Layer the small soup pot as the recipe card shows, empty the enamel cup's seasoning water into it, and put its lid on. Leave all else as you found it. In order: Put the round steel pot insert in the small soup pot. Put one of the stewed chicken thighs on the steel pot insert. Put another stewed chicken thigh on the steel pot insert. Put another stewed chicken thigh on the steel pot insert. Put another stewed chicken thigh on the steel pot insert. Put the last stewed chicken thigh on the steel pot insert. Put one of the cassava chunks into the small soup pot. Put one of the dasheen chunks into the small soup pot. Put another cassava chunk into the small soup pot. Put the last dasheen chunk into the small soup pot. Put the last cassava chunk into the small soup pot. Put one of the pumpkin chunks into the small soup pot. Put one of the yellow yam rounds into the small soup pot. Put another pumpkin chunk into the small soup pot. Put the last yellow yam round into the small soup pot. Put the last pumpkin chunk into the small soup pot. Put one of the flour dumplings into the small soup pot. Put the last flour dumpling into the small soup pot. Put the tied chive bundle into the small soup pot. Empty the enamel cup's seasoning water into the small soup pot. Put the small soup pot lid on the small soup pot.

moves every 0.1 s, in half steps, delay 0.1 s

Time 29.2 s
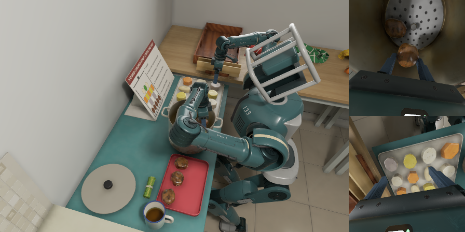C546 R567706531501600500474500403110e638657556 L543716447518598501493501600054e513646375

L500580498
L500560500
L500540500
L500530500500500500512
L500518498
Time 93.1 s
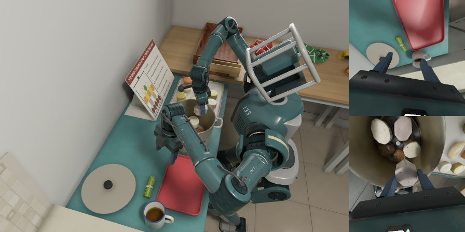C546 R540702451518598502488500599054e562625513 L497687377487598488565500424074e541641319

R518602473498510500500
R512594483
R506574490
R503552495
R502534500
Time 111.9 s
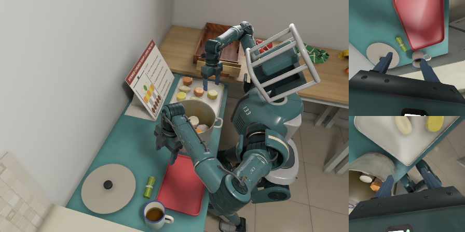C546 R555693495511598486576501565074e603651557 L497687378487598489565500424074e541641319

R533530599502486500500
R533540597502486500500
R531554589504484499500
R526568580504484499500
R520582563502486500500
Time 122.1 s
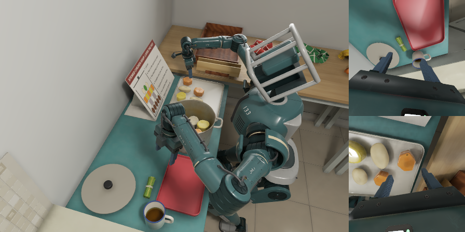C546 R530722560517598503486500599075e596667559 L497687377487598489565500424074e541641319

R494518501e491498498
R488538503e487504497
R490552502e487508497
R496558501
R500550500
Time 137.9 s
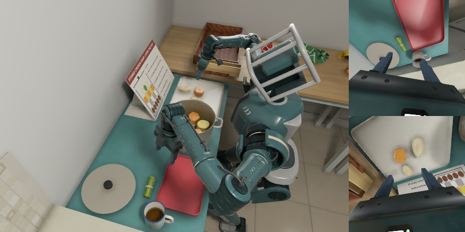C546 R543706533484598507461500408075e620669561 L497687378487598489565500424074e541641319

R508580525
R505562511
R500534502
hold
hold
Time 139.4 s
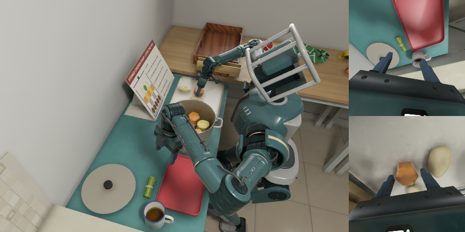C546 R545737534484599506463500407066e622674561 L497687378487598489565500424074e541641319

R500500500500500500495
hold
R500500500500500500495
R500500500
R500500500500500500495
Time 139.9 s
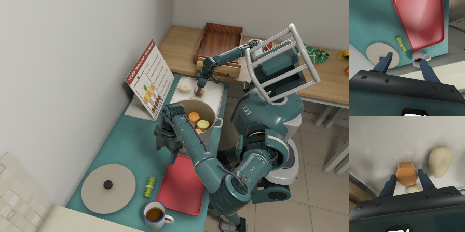C546 R545737534484599506463500407057e622674561 L497687377487598489565500424074e541641319

hold
R500500500500500500495
R500500500500500500504
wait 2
R500476500
R500448498500498500500
R496416493500494500500
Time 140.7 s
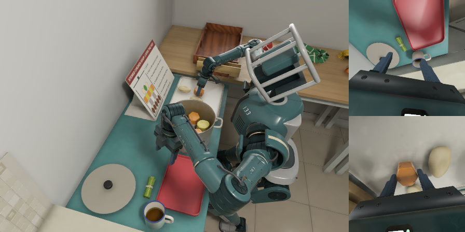C546 R545736534484599506463500407055e622674561 L497687378487598489565500424074e541641319

R494398483502488500500
R490392469502478500500e475470500
R487394458500472500500e463460499
R481402443500470500500
R478412427500468500500
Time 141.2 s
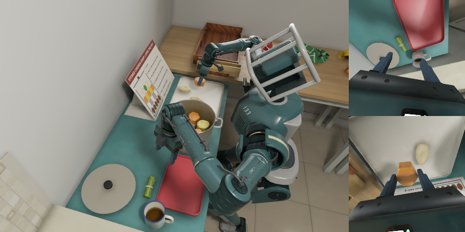C546 R543708527483598504479500402055e615666561 L497687378487598488565500424074e541641319

R474428414500468500500
R472442406500470498500
R470456398500468500500e417442472
R469468392498468500500e417446465
R468480390498470500500e413454458
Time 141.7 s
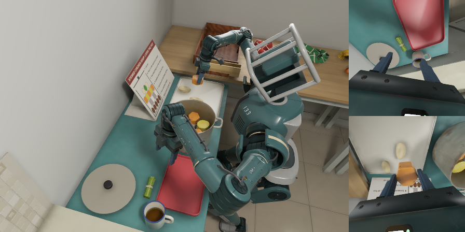C546 R535692502483598500508501400055e593652555 L497687377487598488565500424074e541641319

R467488387498470500500e409460451
R468496388498468500500e412466444
R468502388498468500500e414474437
R467510387498468500500e415482433
R467516387498468500500e417490426
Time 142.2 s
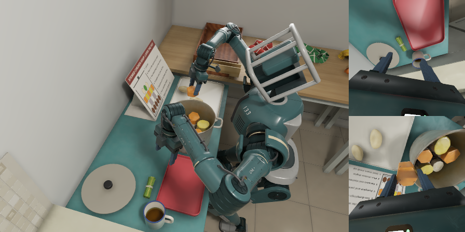C546 R527690473484599494535500406055e570643540 L497687378487598488565500424074e541641319

R468524390498468500500e421498423
R469536394499470502500e427508422
R469550401499470502500e433516424
R473564410498472500500
R478576429498482500500
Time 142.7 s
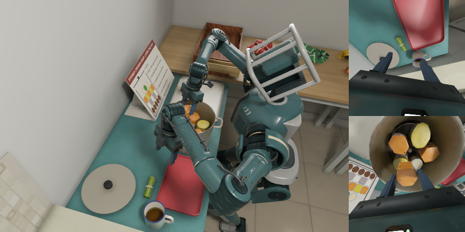C546 R519699445487599490560500420055e551646520 L497687377487598488565500424074e541641319

R483582451500492502500
R491570473
R495550489498500500500
R497534497498500500500
R498528500500500500510
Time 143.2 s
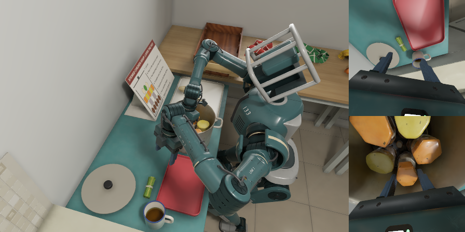C546 R516716436487599489565500424055e545653513 L497687378487598489565500424074e541641319

R500520500
R500512500
hold
hold
hold
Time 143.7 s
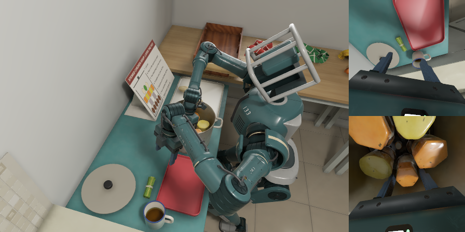C546 R516720436487599489565500424065e544655513 L497687377487598489565500424074e541641319

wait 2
R500478500
R500452502
R498424509e517460508
R500412523500502500500e525454516
R502418549502508500500
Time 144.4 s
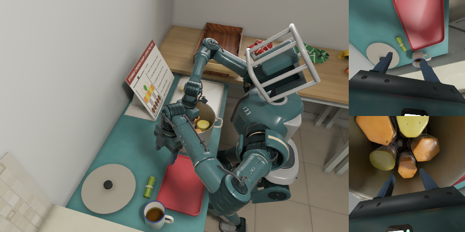C546 R516705438487598489564500423065e548648515 L497687377487598489565500424074e541641319

R503436576503516497500
R504454596503520495500
R506468604503522495500
R507480608503522495500
R505486608503522495500e557500564
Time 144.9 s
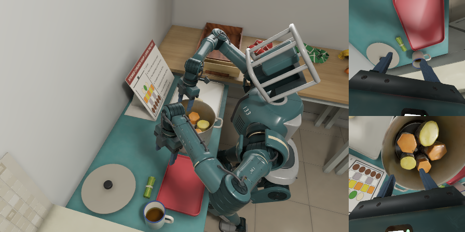C546 R517694462488599493550500413065e560645531 L497687377487598489565500424074e541641319

R505490608503524495500
R505494608503524495500
R505498610503522495500
R506500612503522495500
R505504610503522495500e556516542
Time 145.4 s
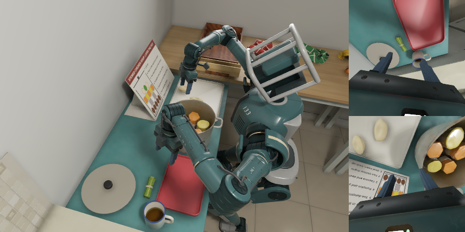C546 R519692490491600496531499405065e575649546 L497687378487598489565500424074e541641319

R505508610503524495500e554516536
R507512608503524495500e549520531
R507520608503522495500e546524528
R506530604503522495500
R505538602503522495500
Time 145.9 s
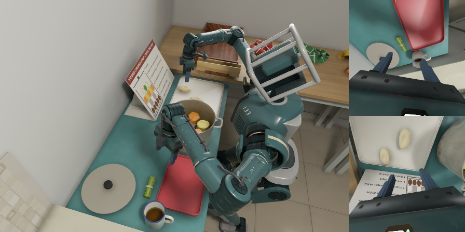C546 R520695516495600499513500401065e586653553 L497687377487598489565500424074e541641319

R505550594501522496500
R505564583501524496500
R504580565501522496500
R503588547501520496500
R503580528500512498500e505520505
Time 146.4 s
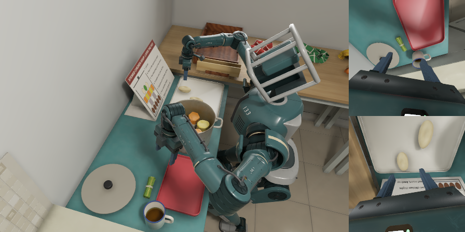C546 R522712537499600500493500400065e594662558 L497687377487598489565500424074e541641319

R501558512500506500500
R501532504
hold
hold
hold
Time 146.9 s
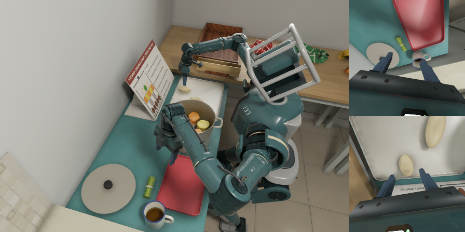C546 R522723540500600500488500401065e595665559 L497687377487598489565500424074e541641319

hold
R500522500
R500548500
R500566500
R500566500
R500556500
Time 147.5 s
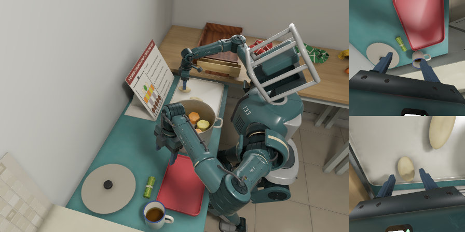C546 R522734540500600500488500401065e594669559 L497687377487598489565500424074e541641319

R502542501500500500497
R500524500
R500510500500500500496
R500502500
R500500500500500500497
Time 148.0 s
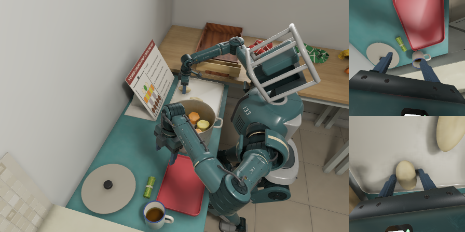C546 R522740540500600500488500401060e593671559 L497687377487598489565500424074e541641319

hold
R500500500500500500497
hold
R500500500500500500497
hold
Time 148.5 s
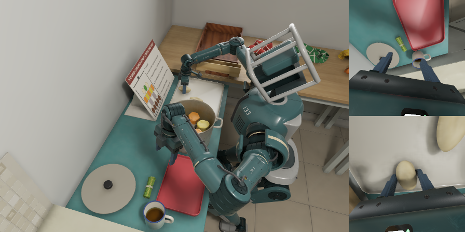C546 R522741540500600500488500401051e593671559 L497687377487598489565500424074e541641319

R500500500500500500497
hold
R500500500500500500497
hold
hold
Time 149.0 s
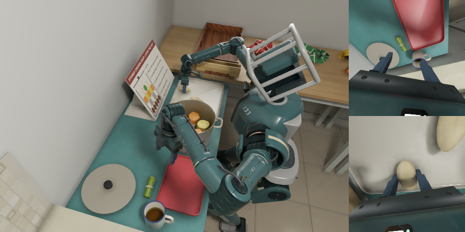C546 R522741540500600500488500401046e593671559 L497687377487598489565500424074e541641319

hold
R500500500500500500497
R500500500500500500496
hold
hold
R500476500
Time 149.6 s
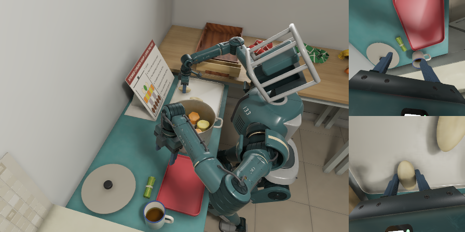C546 R522741540500600500488500401042e593671559 L497687377487598489565500424074e541641319

R500448498500502500497
R499416490500504500496e506468499
R501398481500504500509
R503392470500506500497
R504396458500510500500
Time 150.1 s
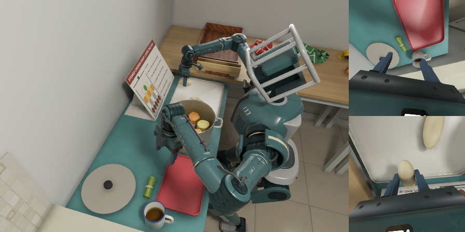C546 R522722537500600500486500401041e595665559 L497687377487598489565500424074e541641319

R506406441500512498500
R505416431500512498497
R504450451
R501484481500502500497
hold
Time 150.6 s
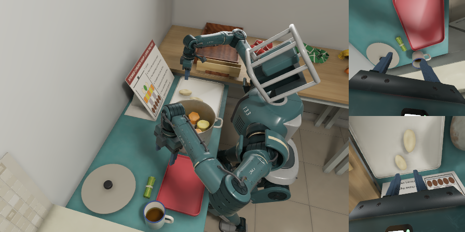C546 R524702524500600500478500403032e591658556 L497687377487598489565500424074e541641319

hold
R500500500
hold
R500500500500500500533
R501508514
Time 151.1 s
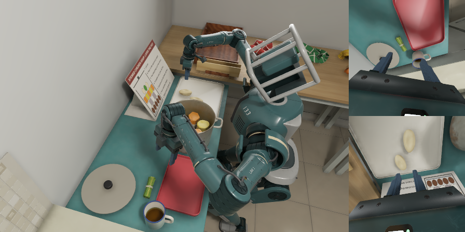C546 R523702524500600500478500403032e591658556 L497687378487598489565500424074e541641319

R500520533500496500500
R500550541500490500500
R501580535500484500500
R501586520500486500500
R502574510500490500500
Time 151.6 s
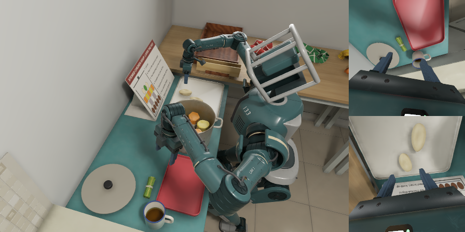C546 R524715532500600500485500401065e594662558 L497687377487598489565500424074e541641319

R500544502
R500516500
hold
hold
hold
R500524500
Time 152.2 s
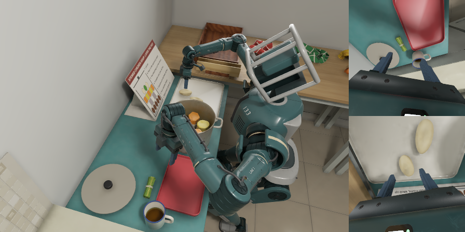C546 R524722532500600500488500401065e594666559 L497687377487598489565500424074e541641319

R500548500
R500566500e494514500
R500568500e494512500
R500556500
R500540500500500500497
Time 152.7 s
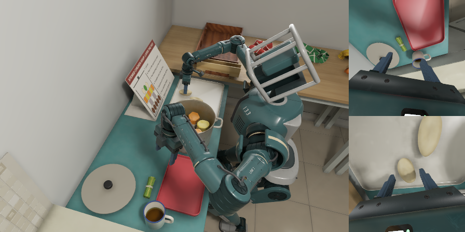C546 R524734532500600500488500401065e593669559 L497687377487598489565500424074e541641319

R498524500500500500496
R498512500
R500504498500500500497
hold
R500498500500500500497
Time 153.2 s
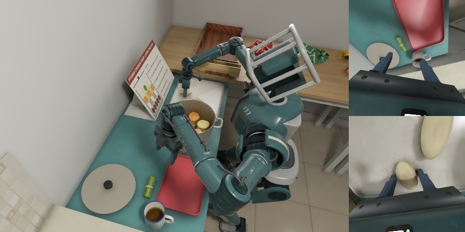C546 R523741533500600500488500401058e592671558 L497687378487598489565500424074e541641319

hold
R500500500500500500497
hold
R500500500500500500497
R500500500
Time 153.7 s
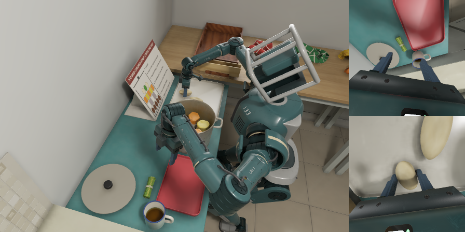C546 R523741532500600500488500401049e592670558 L497687377487598489565500424074e541641319

R500500500500500500497
hold
hold
R500500500500500500497
hold
hold
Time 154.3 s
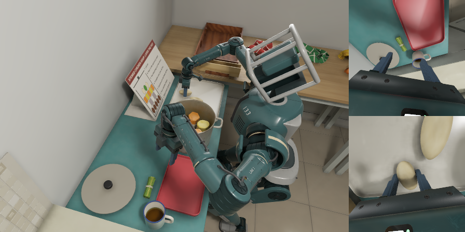C546 R523741532500600500488500401045e592670558 L497687377487598489565500424074e541641319

R500476500500500500497
R501450498
R500422492500502502500
R500406485500504500500
R502394475500508500497
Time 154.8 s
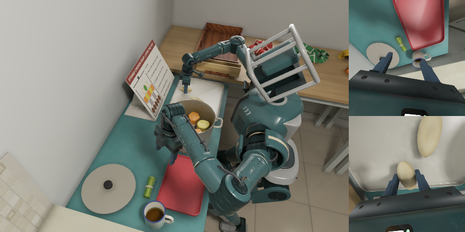C546 R524731532500600500488500401043e593668559 L497687378487598489565500424074e541641319

R503396464500510500496e492460492
R504404450500512500508e485460489
R505414437500512498500e476462485
R505424422498512499508e470458481
R507436414498512499500
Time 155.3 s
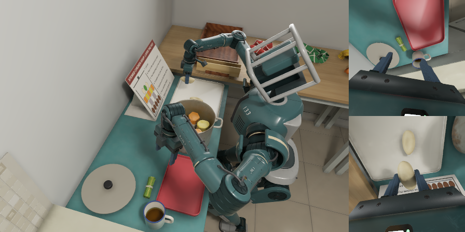C546 R525706521500600500479500402041e590659556 L497687378487598488565500424074e541641319

R509450405500512500500
R510462399500510500500
R508474393498510500500
R509482390498512499500e448464455
R509492390498512499500e446462448
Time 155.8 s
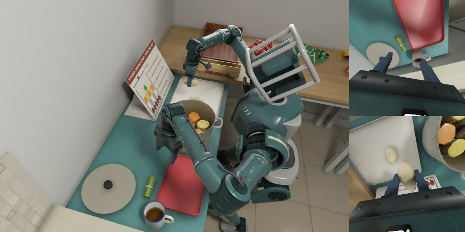C546 R527693492500600500468500405040e576647546 L497687378487598488565500424074e541641319

R510498392500512500500
R509502390498512500500
R509506388498512500500
R509512390498512499500e447476427
R509516390498512500500e449476420
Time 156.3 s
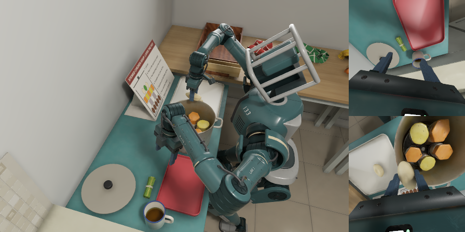C546 R529693464500600500457500410040e561639529 L497687378487598488565500424074e541641319

R509524395498512500500e453484419
R509534397498510500500e454494417
R508550407498508499500e457506420
R505560422498508500500
R503560448
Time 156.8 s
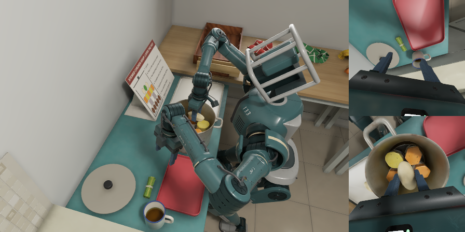C546 R531702437500600500449500414040e550638508 L497687377487598488565500424074e541641319

R501552471
R499540490
R501530496500500500517
R500518500
R500508500
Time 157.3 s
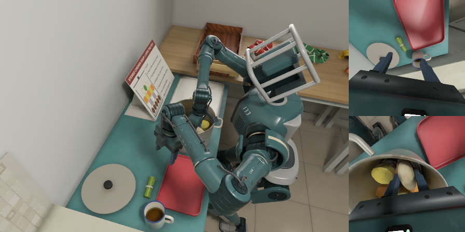C546 R532714432500600500447500415048e546642503 L497687378487598489565500424074e541641319

hold
R500502500
hold
hold
hold
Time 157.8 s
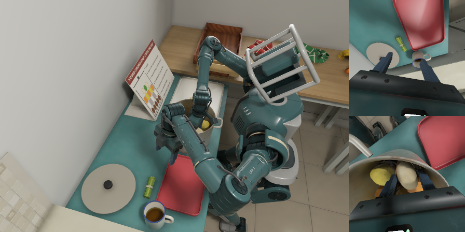C546 R532714432500600500447500415057e546642503 L497687377487598489565500424074e541641319

hold
R500476500
R500452502500500500507
R499426513
R501416529500498500500e528466530
R505426561500496500500e539472556
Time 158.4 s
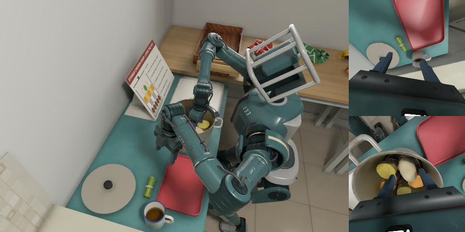C546 R532701434499600500448500415064e550637507 L497687377487598489565500424074e541641319

R507450587500494500500e544488578
R509470601500494500500e547502589
R510482605e552510590
R511490609502496500500e557518589
R509496609502494500500e560526584
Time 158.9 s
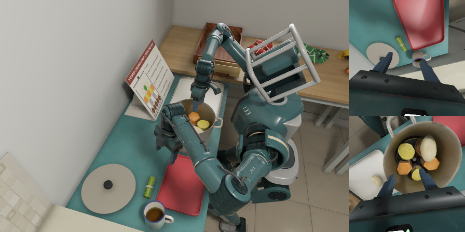C546 R534692457499600499451499413064e560637525 L497687378487598489565500424074e541641319

R509498611502494500500e566530580
R511502609502494500500e568532572
R511508609502494500500e570538567
R510516607502494500500e571542561
R508528605502496500500e571546554
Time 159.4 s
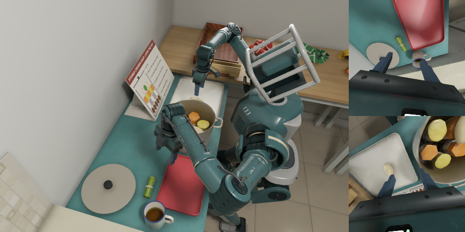C546 R537693488500600499457499410064e582647549 L497687377487598489565500424074e541641319

R509540601502496500500e569548546
R508554591502494500500e563548538
R508570581502494500500
R507584560500494500500
R504590540500496500500
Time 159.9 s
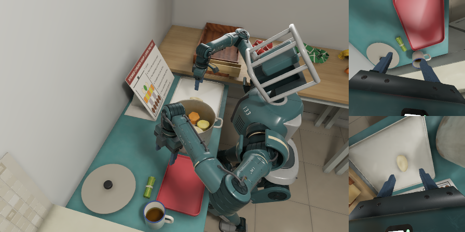C546 R540709510500600499462499408064e597660558 L497687378487598489565500424074e541641319

R501580522
R501560510
R500532502500498502500
hold
R500502500500500500500
